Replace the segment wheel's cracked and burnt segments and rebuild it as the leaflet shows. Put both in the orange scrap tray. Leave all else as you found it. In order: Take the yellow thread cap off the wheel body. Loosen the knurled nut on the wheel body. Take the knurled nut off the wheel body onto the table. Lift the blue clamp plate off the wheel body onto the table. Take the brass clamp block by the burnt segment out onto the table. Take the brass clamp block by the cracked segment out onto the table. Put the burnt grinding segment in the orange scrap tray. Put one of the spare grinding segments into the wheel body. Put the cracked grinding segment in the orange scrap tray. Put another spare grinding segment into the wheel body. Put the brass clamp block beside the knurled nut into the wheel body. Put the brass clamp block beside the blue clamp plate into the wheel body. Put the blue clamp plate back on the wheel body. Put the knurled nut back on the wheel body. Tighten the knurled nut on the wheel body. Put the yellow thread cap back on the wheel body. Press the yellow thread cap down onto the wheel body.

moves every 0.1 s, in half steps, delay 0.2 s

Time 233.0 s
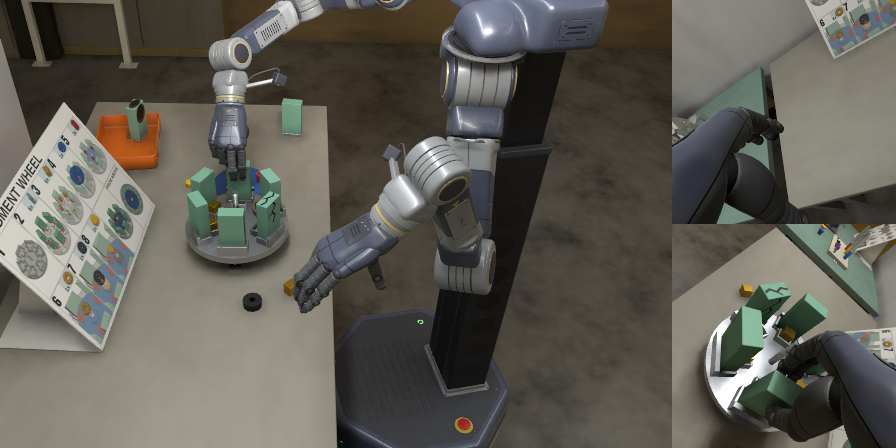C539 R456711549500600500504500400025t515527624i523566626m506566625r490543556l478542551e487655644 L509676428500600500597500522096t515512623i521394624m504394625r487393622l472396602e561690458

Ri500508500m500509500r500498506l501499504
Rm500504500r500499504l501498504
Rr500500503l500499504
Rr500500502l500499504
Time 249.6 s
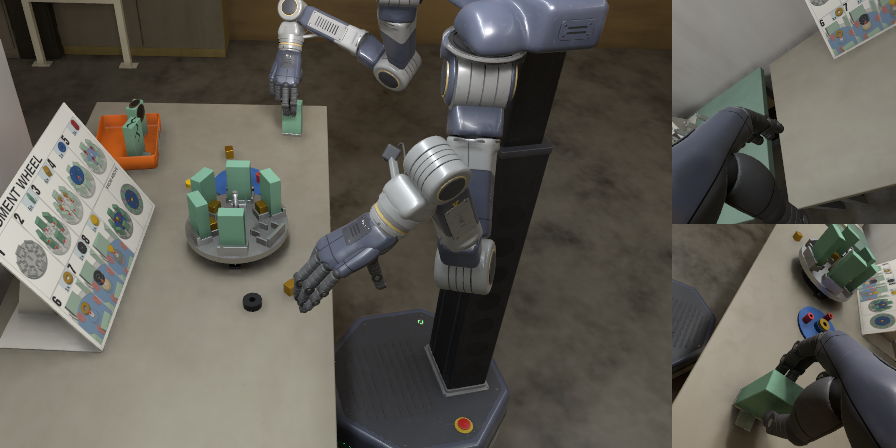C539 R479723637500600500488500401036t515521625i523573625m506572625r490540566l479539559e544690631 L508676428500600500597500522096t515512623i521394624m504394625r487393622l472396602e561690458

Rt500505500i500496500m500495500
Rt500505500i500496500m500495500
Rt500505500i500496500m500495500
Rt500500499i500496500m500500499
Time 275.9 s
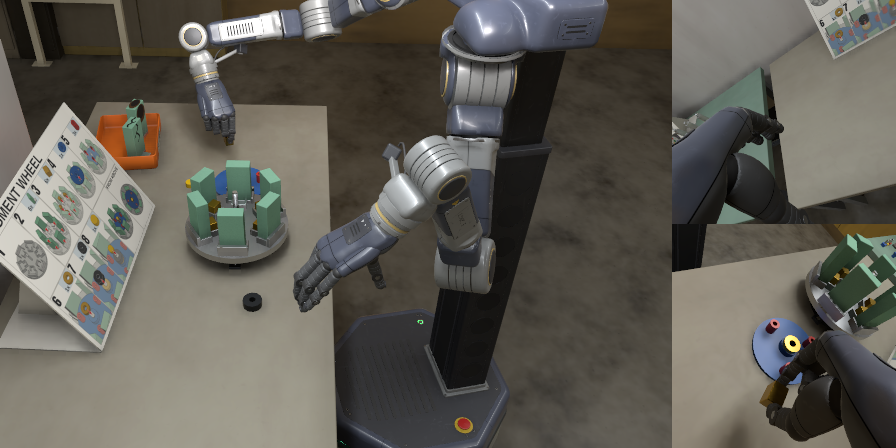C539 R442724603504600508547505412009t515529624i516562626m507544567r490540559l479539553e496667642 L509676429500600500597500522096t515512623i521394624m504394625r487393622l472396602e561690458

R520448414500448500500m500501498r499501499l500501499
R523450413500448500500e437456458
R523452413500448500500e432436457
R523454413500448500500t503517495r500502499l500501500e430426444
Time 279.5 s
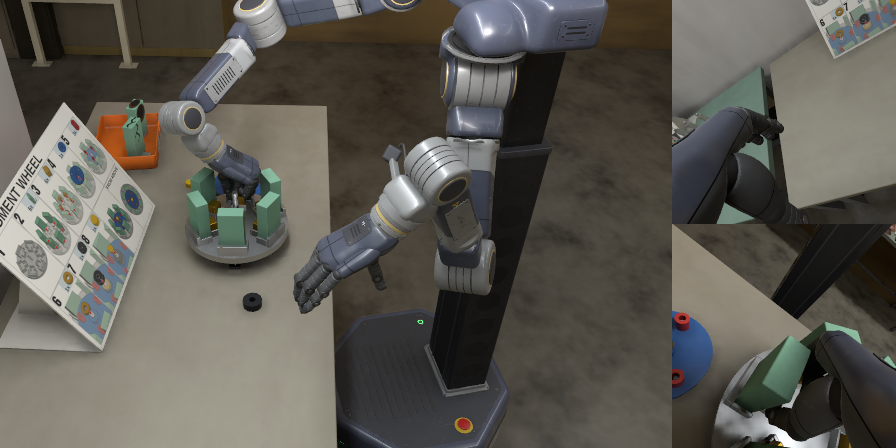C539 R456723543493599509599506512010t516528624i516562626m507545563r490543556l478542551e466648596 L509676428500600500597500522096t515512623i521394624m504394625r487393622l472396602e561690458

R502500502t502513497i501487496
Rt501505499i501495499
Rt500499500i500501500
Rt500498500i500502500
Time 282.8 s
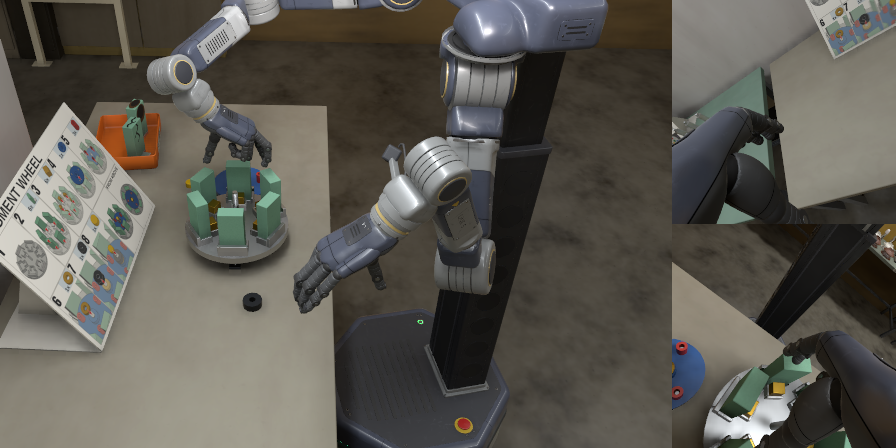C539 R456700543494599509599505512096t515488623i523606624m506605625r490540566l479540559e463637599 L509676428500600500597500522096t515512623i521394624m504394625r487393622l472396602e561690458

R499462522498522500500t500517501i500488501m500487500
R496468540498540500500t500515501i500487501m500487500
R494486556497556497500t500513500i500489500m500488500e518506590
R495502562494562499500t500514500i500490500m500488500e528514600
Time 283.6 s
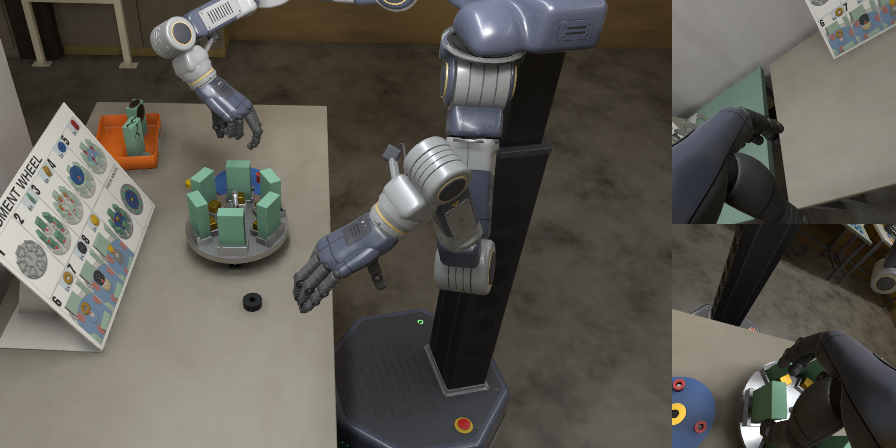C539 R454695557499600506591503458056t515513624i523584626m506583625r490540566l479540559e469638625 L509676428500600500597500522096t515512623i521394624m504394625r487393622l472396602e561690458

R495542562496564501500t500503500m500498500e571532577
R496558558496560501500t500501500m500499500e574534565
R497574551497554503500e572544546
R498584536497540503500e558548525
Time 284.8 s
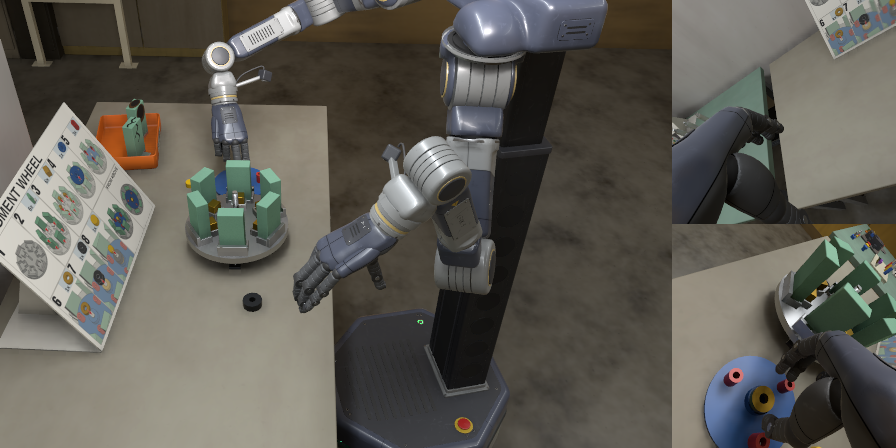C539 R451728580500600500529500404046t515517624i523578626m506577625r490540566l479540559e498659650 L508676428500600500597500522096t515512623i521394624m504394625r487393622l472396602e561690458

hold
R502512500
R502538500
R504552501
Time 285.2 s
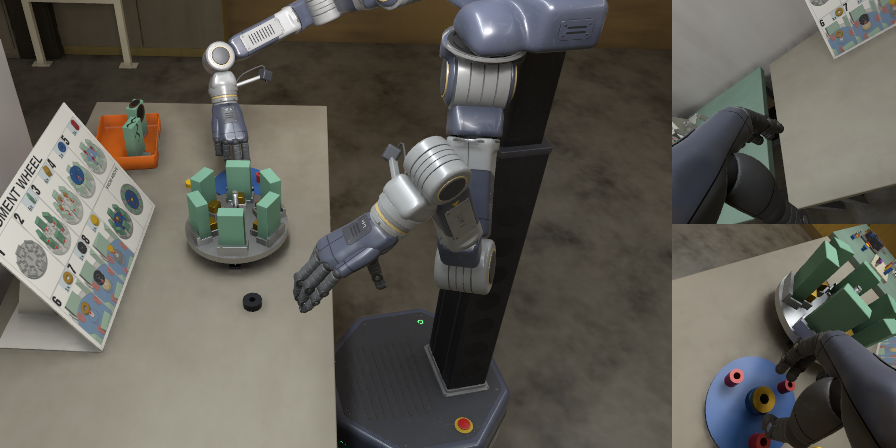C539 R451728580500600500529500404046t515517624i523578626m506577625r490540566l479540559e499659650 L509676428500600500597500522096t515512623i521394624m504394625r487393622l472396602e561690458

R504546501500502500500
R502530500
hold
hold
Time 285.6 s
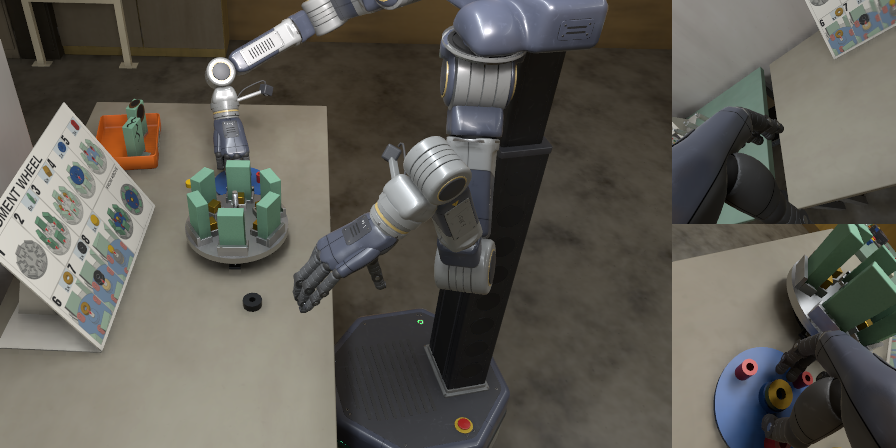C539 R452738580500600500528500404046t515517624i523578626m506577625r490540566l479540559e499664648 L508676428500600500597500522096t515512623i521394624m504394625r487393622l472396602e561690458

hold
Rt500504500i500495500m500496500
Ri500494500m500495500
Rt500504500i500494500m500495500
Rt500504500i500494500m500495500
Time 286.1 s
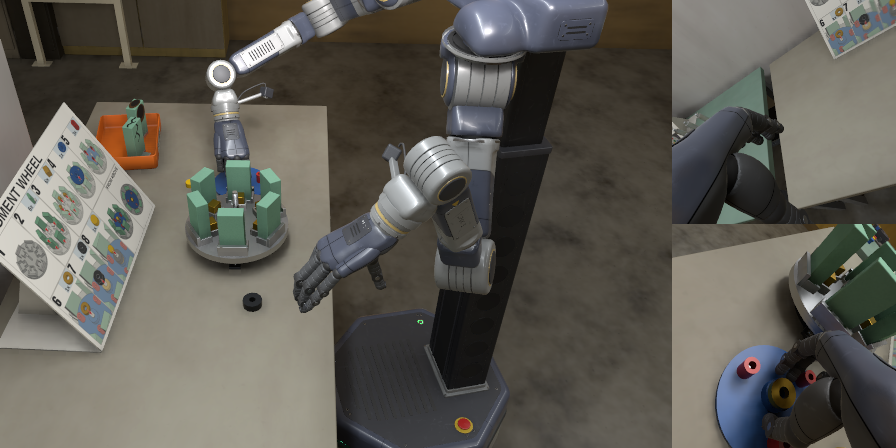C539 R452739580500600500528500404041t515519624i523575626m506575625r490540566l479540559e500665647 L509676428500600500597500522096t515512623i521394624m504394625r487393622l472396602e561690458

Rt500504500i500494500m500495500
Rt500504500i500493500m500495500
Rt500499500i500499499m500498500
Rt501510498i499493498m500496499r500500499
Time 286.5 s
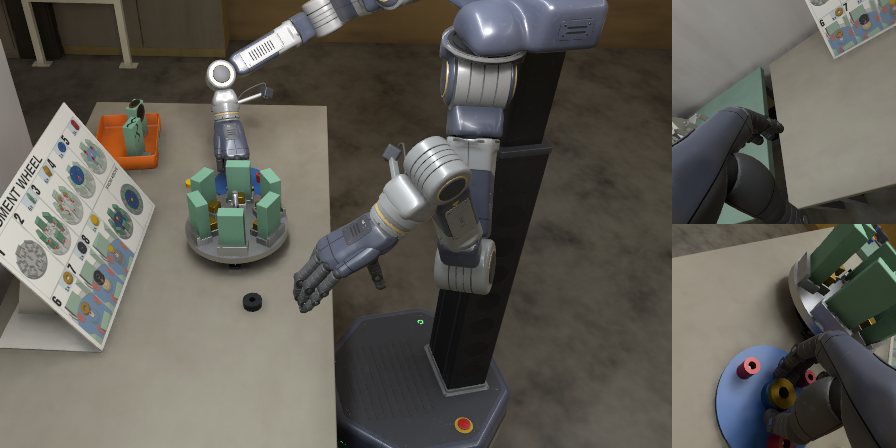C539 R452739580500600500528500404031t515522625i524568626m506569625r490540566l479540559e500665647 L509676428500600500597500522096t515512623i521394624m504394625r487393622l472396602e561690458

Rt502522494i499489496m500492496r500500497l500500497
Rt503530491i498484496m500488495
R502496500t503528491r500500497
R502480500t503528491i498484495m499487495r500500497l501501498e494486507
R502458500l501501498e495476513
R500428498r500500497l500501498e496468520
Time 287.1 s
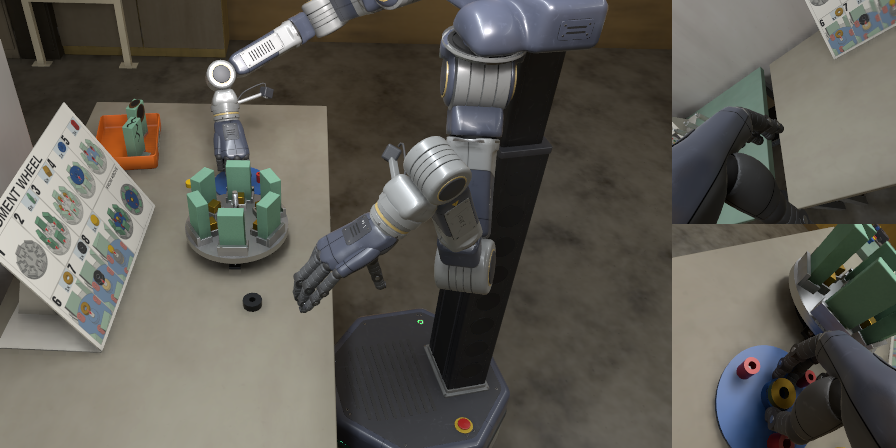C539 R452739580500600500528500404028t515525624i524567626m506567625r490540563l479540556e500665647 L508676428500600500597500522096t515512623i521394624m504394625r487393622l472396602e561690458

R501402494e493460523
R503392488r500501497l500500498e488454520
R504394480e483454513
R505398468500502500500r500501498l500501498e478456506
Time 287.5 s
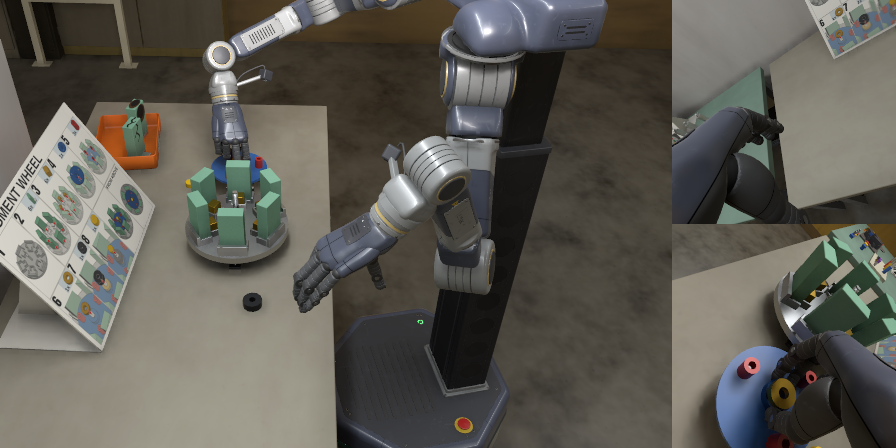C539 R452725580500600500528500404027t515525624i525566625m505567625r490540559l479541554e499658651 L508676428500600500597500522096t515512623i521394624m504394625r487393622l472396602e561690458

R505404456500504500500e472458498
R507416440500504500500e462462488
R508428424500506500500t504528490r499501499l500500499e453470473
R509448410498506500500e447474462
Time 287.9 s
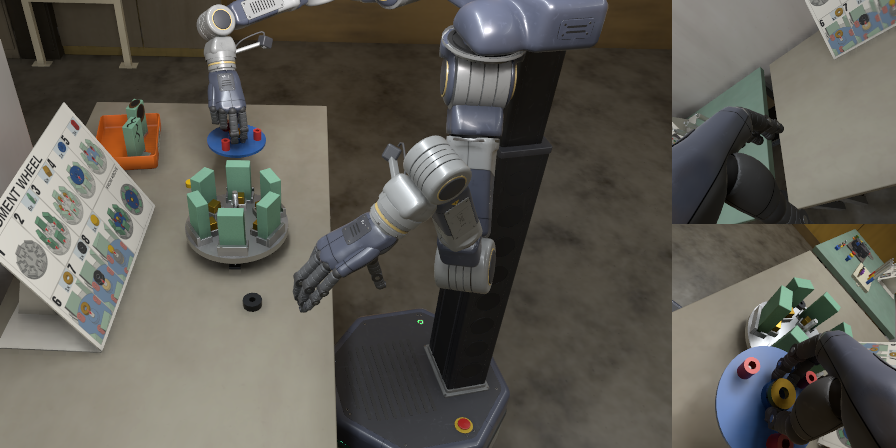C539 R452702573500600501527501404027t515525624i525566625m505567625r490541557l478542552e494648653 L508676428500600500597500522096t515512623i521394624m504394625r487393622l472396602e561690459

R509468402498508500500e445482451
R510484398500508500500e445488443
R512496398500508500500e446492435
R510512404500506500500e455500435
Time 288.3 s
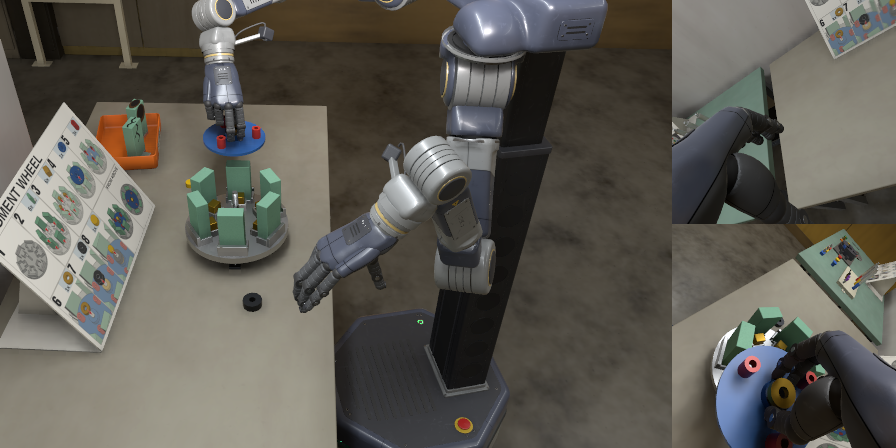C539 R454691554500600501522501402027t516525624i525567625m505567625r490542556l478542551e483642645 L508676428500600500597500522096t515512623i521394624m504394625r487393622l472396602e561690458

R508526416498506502500e464508437
R507538446
R505542478
R502526498
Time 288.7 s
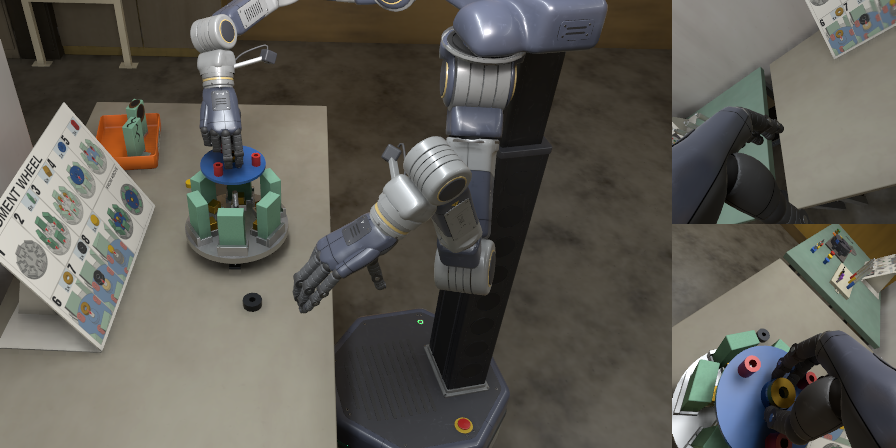C539 R456694532501600501517501401027t516525624i525567625m505567625r490542556l478542551e472642630 L508676428500600500597500522096t515512623i521394624m504394625r487393622l472396602e561690458

R501506504
hold
Rt502527491i496484495m501488495r500501500
R502498500500500500500
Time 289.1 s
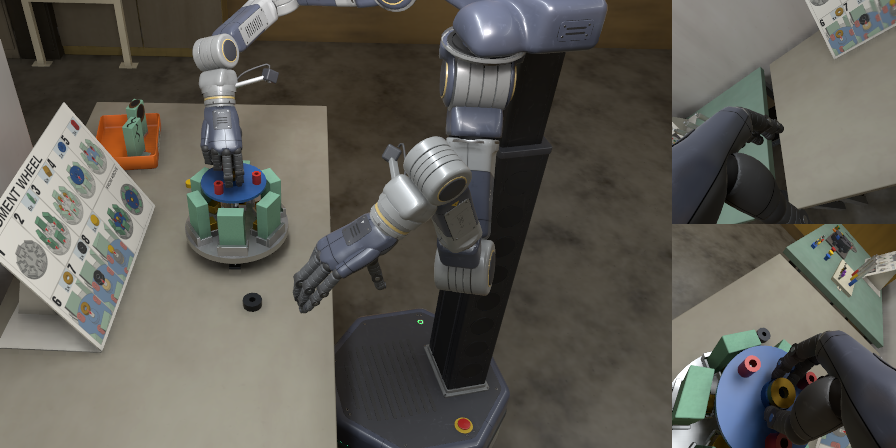C539 R456700529500600500516500401027t516525624i525567625m505567625r490542556l478542551e472645628 L509676428500600500597500522096t515512623i521394624m504394625r487393622l472396602e561690458

R502508500500496498500
R502518502501490496500
R502518502
R502516502
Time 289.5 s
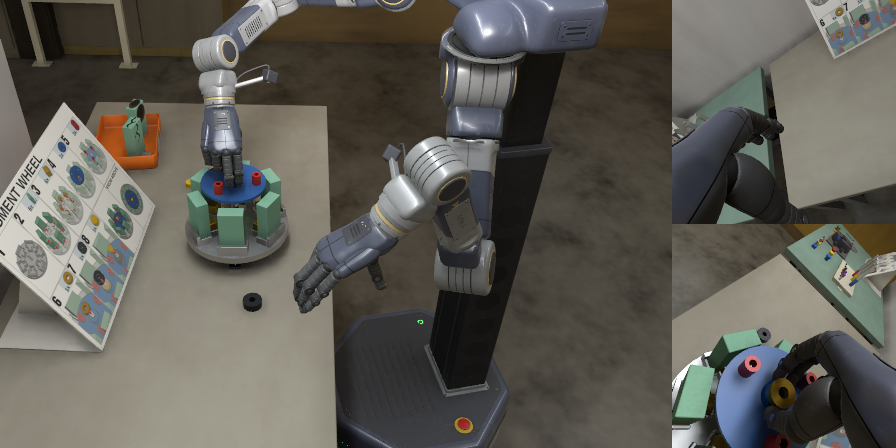C539 R456701529501600500518500402027t516525624i523567626m506567625r490543556l478542551e472646627 L509676428500600500597500522096t515512623i521394624m504394625r487393622l472396602e561690458

R502514502
R502512502e500502498
R502506502e498498498
Rt501527491
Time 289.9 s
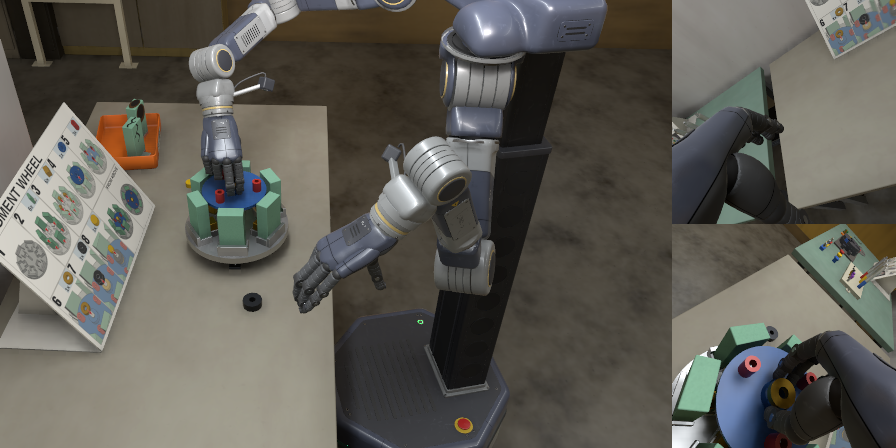C539 R456706529502600501521500402027t516525624i523567626m506567625r490543556l478542551e473649626 L508676428500600500597500522096t515512623i521394624m504394625r487393622l472396602e561690458

hold
hold
R502516502
R502536502
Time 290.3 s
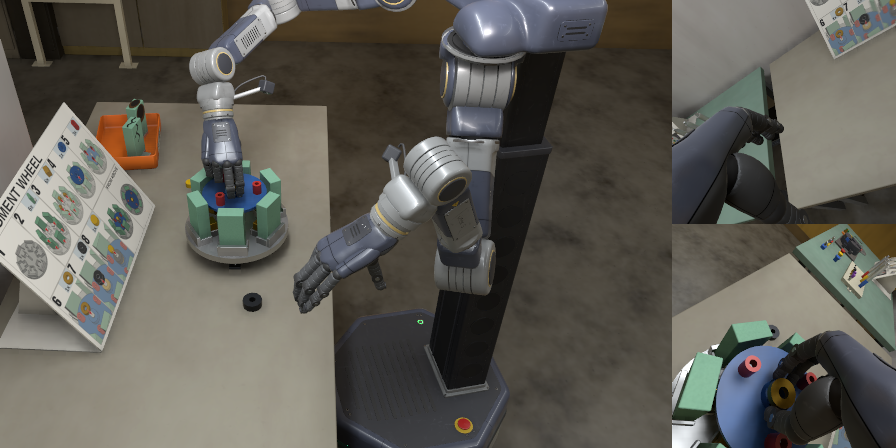C539 R456707529502600501521500402027t516525624i523567626m506567625r490543556l478542551e473649626 L509676428500600500597500522096t515512623i521394624m504394625r487393622l472396602e561690458

R502544502
R502540502
R502528502e502510492
R502518502
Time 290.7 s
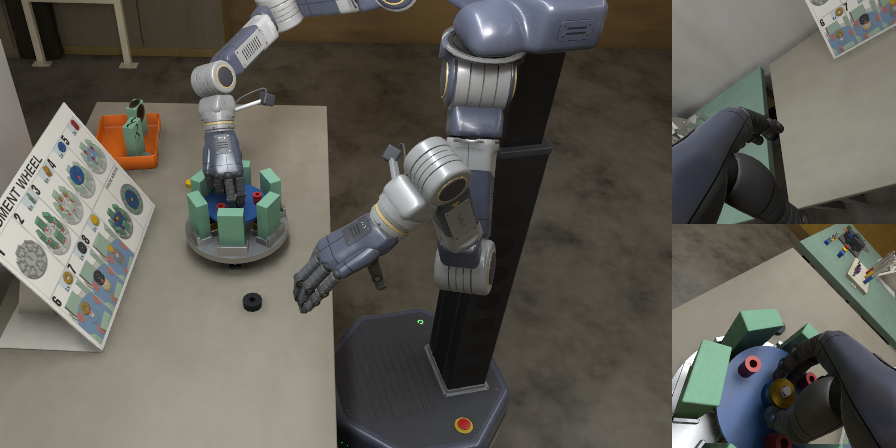C539 R456714529502600500520500402027t515525624i523567625m506567625r490543556l478542551e474653625 L509676428500600500597500522096t515512623i521394624m504394625r487393622l472396602e561690458

R502504502
hold
hold
R502498502t500521494i499488497m500491497
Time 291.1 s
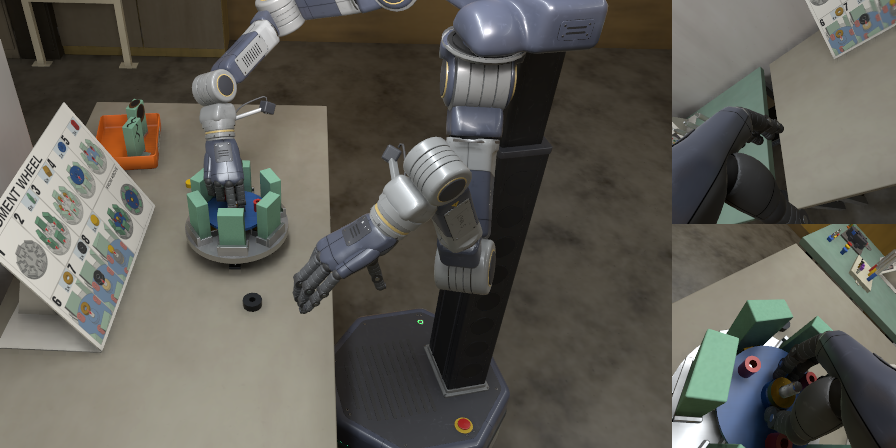C539 R456719529502600501521500402027t515525624i523567625m506567625r490543556l478542551e474655625 L509676428500600500597500522096t515512623i521394624m504394625r487393622l472396602e561690458

Rt500507498i500496499m500497499
Rt500499500i500501500m500501500
Rt500498500i499502500m500502500
Rt500497500i499503500m500503500
Rt500496500i499504500m500504500
Rt500493500i500509500m500508500r500499502l501499504
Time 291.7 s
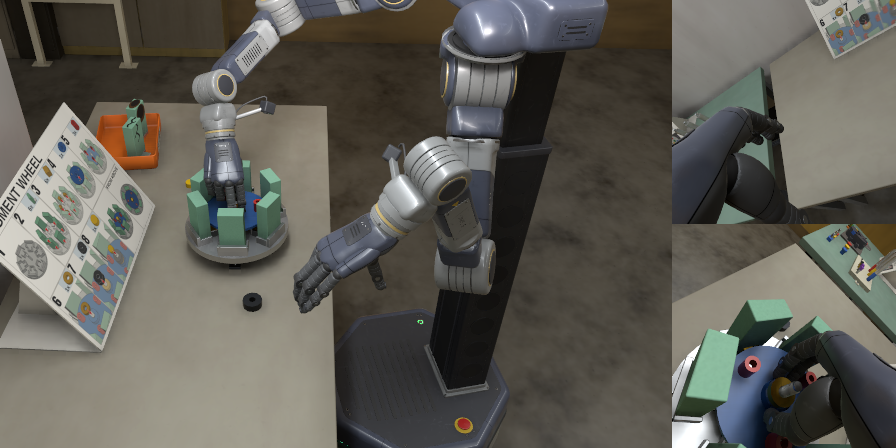C539 R456718529502600501520500402032t515522624i524570626m506570625r490543556l478542551e474655625 L509676428500600500597500522096t515512623i521394624m504394625r487393622l472396602e561690458

Rt500495500i500506500m500506500r500498506l500499503
Rr500499504l501498506
Rl500499503
R502496500r500500502l500500503
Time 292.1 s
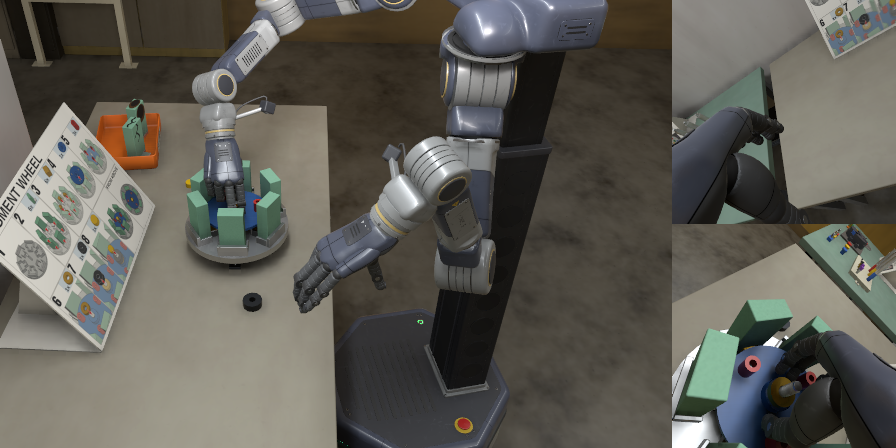C539 R456718529502600501521500402046t515516624i523577626m506577625r490541560l478541554e474655625 L509676428500600500597500522096t515512623i521394624m504394625r487393622l472396602e561690458

R502476500l500500502
R502450500r500500502
R502426502r500500502l501500501e486462507
R502414498500502500500r500500502l501500501e484452507
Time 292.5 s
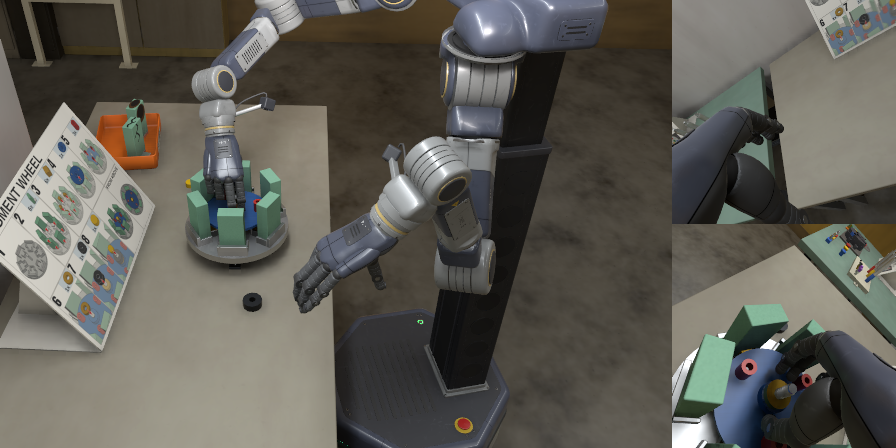C539 R456715529502600501520500402046t515516624i523577626m506577625r490541563l478540558e474654625 L509676428500600500597500522096t515512623i521394624m504394625r487393622l472396602e561690458

R506426483500518500500r500500502e486460499
R512450464500536500500e484464488
R516480446500548500500r500499501e479466473
R520500437500558500500e483496457
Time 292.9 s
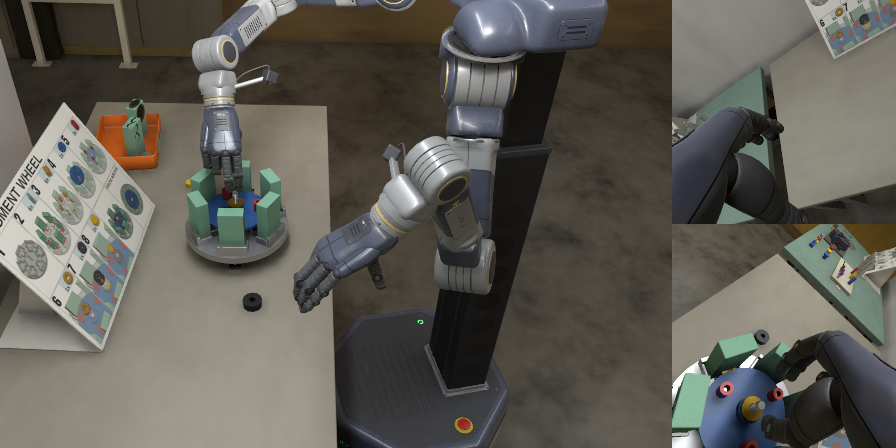C539 R457699526502600501511500401047t515516624i523577626m506577625r490541565l479539559e471645626 L509676428500600500597500522096t515512623i521394624m504394625r487393622l472396602e561690458

R523512431500564500500e492544443
R522518427500566502500e496560423
R520526427500570502500e498554405
R522532425500572502500e502544388
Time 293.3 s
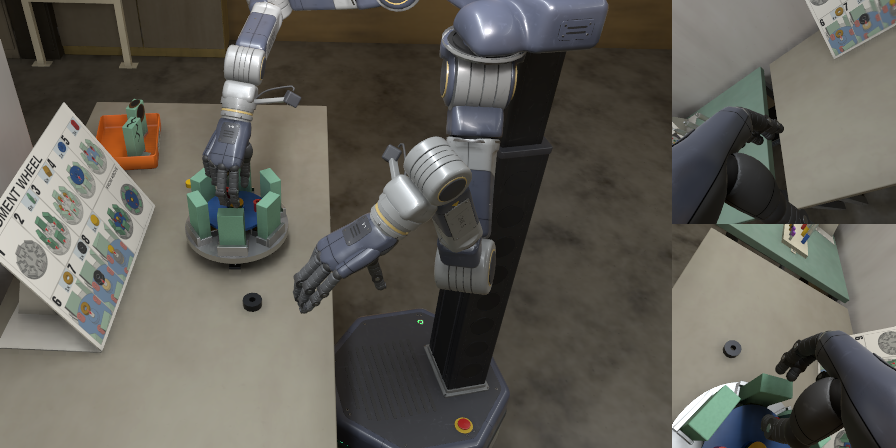C539 R461699512502600500467501406047t515516624i523577626m506577625r490540566l479539559e468645617 L509676428500600500597500522096t515512623i521394624m504394625r487393622l472396602e561690458

R523544423500572502500e511540373
R523554423502572502500e525538366
R521568433502566502500e539538375
R518584445502556502500e547534394
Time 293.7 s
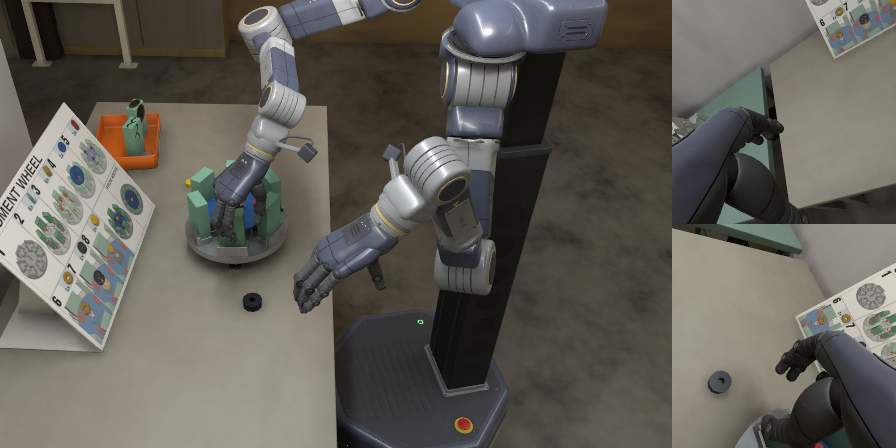C539 R465707494502600499423501436047t515516624i523577626m506577625r490540566l479539559e468655593 L509676428500600500597500522096t515512623i521394624m504394625r487393622l472396602e561690458

R513584466502538502500e545530426
R507574485500520502500e533526460
R502548498500508500500
R502520502500502500500
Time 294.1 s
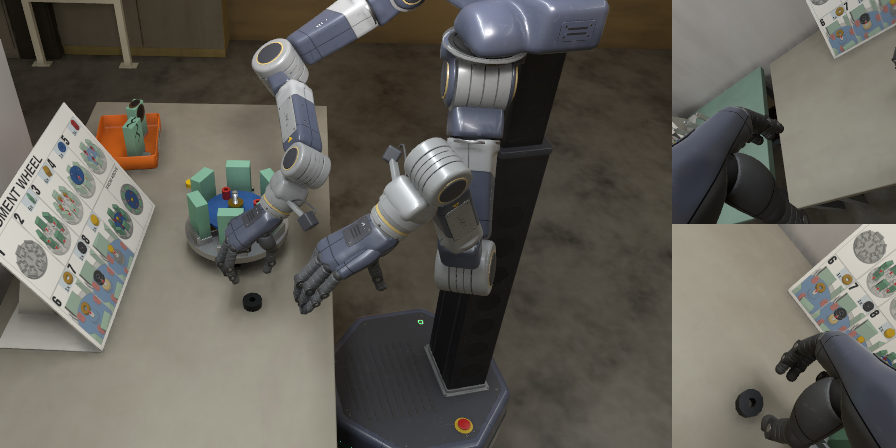C539 R468724483500600500405500467047t515516624i523577626m506577625r490540566l479539559e478662570 L509676428500600500597500522096t515512623i521394624m504394625r487393622l472396602e561690458

hold
R503500503
hold
R503516503
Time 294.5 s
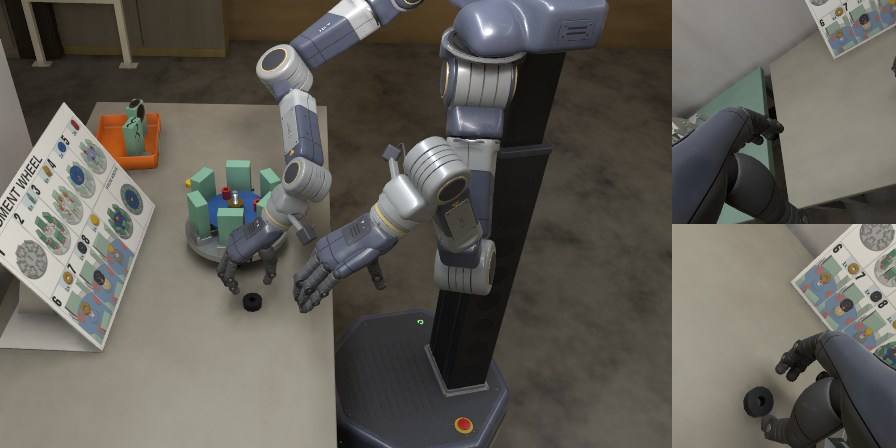C539 R468729483500600500405500469047t515516624i523577626m506577625r490540566l479539559e480664568 L509676428500600500598500522096t515512623i521394624m504394625r487393622l472396602e561690458

R504542501
R504552501
R502544502
R502528502
